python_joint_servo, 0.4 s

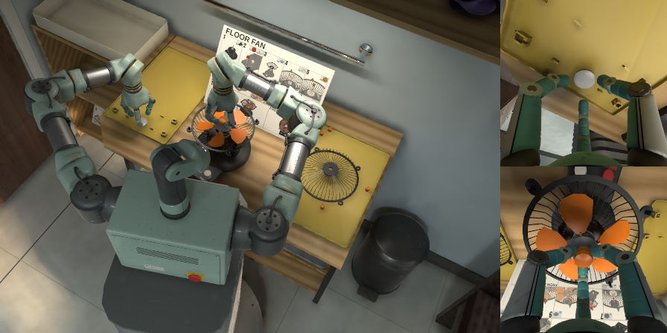R joints 89 13 -74 94 -140 134 165, 483 -13 949, 0 0 -100, 69 72 0, 25, tips 0 -20 146, 16 10 146, -19 10 147. L joints 94 47 -105 92 -115 93 -24, 530 298 829, 0 0 -100, 76 -65 0, 47, tips 0 32 146, 27 -16 146, -27 -16 147. Torso joints 287. Base. Camera -461 -213 2167, 54 6 -84, 18 -98 5
right.servo_j([1.554, 0.233, -1.295, 1.635, -2.435, 2.330, 2.872])
right.gripper.move(0.025)
right.move_thumb(0.000, -0.020, 0.146)
right.move_index(0.016, 0.010, 0.146)
right.move_middle(-0.019, 0.010, 0.147)
left.servo_j([1.649, 0.822, -1.835, 1.603, -2.014, 1.629, -0.421])
left.gripper.move(0.047)
left.move_thumb(0.000, 0.032, 0.146)
left.move_index(0.027, -0.016, 0.146)
left.move_middle(-0.027, -0.016, 0.147)
torso.move(0.287)
base.move(0.000, 0.000, 0.000)

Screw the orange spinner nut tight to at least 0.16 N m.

right.servo_j([1.620, 0.246, -1.388, 1.631, -2.292, 2.193, 2.305])
right.gripper.move(0.031)
right.move_thumb(0.000, -0.024, 0.147)
right.move_index(0.019, 0.012, 0.146)
right.move_middle(-0.023, 0.011, 0.147)
left.gripper.move(0.048)
left.move_index(0.027, -0.015, 0.147)
left.move_middle(-0.028, -0.016, 0.147)
